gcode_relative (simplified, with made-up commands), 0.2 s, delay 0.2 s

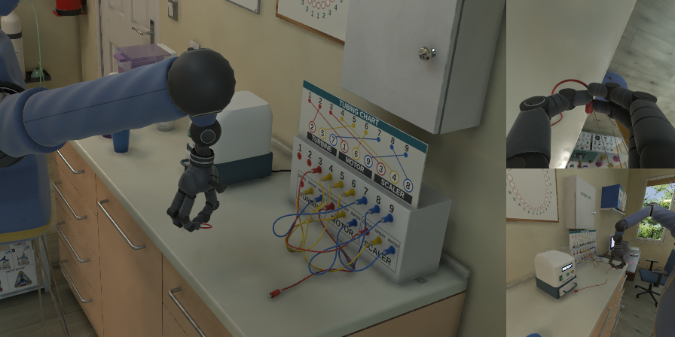R 509 -259 990, -10 0 -100, -89 -45 9, 0, tips 0 -10 159, 15 4 159, -15 14 160. Base. Camera 79 -1747 1909, 33 84 -44, 94 -34 5

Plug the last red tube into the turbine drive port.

G91 G1 X13.9 Y-40.1 Z1.1 A0.1 B-0.5 C-8.0 S0.0
